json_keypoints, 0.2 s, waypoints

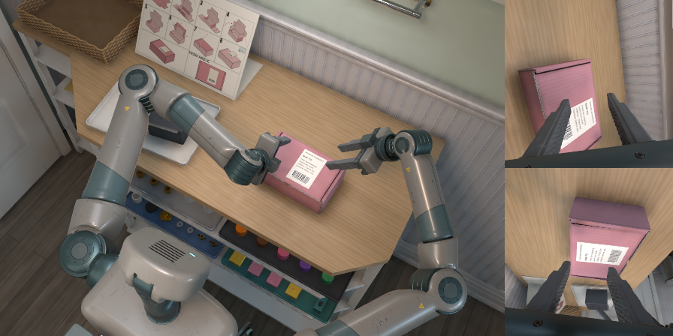R 683 -94 1026, 1 64 -77, -100 1 0, 60. L 614 49 1022, 74 0 -67, 67 -1 74, 60. Base. Camera -110 -291 2224, 45 27 -85, 54 -84 2
{"right": {"points": [682.6, -171.3, 1118.0, 723.1, -94.7, 1025.9, 643.5, -93.9, 1026.0]}, "left": {"points": [525.5, 48.9, 1103.0, 641.2, 48.3, 1051.9, 587.4, 48.9, 992.6]}, "base": [0.0, 0.0, 0.000]}

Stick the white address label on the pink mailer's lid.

{"right": {"points": [685.0, -207.6, 1146.3, 725.2, -131.3, 1053.9, 645.6, -130.6, 1054.0]}, "left": {"points": [529.3, 87.4, 1128.7, 645.1, 86.5, 1078.0, 591.5, 87.1, 1018.6]}, "base": [-0.3, 0.0, 0.000]}
